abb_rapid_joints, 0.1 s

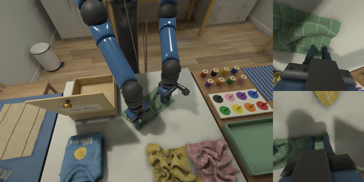R joints -22 35 31 3 -55 -13, 591 1 16, 16 11 -98, 56 -83 0, 32. L joints -10 8 74 -2 -79 -136, 480 155 14, 5 3 -100, -56 83 0, 29. Torso joints 789. Base. Camera 826 -25 609, -58 4 -81, 12 99 -4
T_ROB_R: MoveAbsJ [-22.1,35.1,31.1,2.7,-55.5,-13.4], vmax, fine, tool0;
T_ROB_R: g_MoveTo 31.9;
T_ROB_L: MoveAbsJ [-9.9,7.9,73.9,-2.3,-79.5,-135.6], vmax, fine, tool0;
T_ROB_L: g_MoveTo 28.9;
Set_torso [789.0];
Set_base [0.0,0.0,0.0];

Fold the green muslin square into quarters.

T_ROB_R: MoveAbsJ [-21.4,35.8,29.5,2.9,-54.7,-14.3], vmax, fine, tool0;
T_ROB_R: g_MoveTo 32.1;
T_ROB_L: MoveAbsJ [-9.3,7.3,74.5,-2.3,-79.4,-136.2], vmax, fine, tool0;
T_ROB_L: g_MoveTo 29.1;
Set_base [0.0,0.2,0.0];
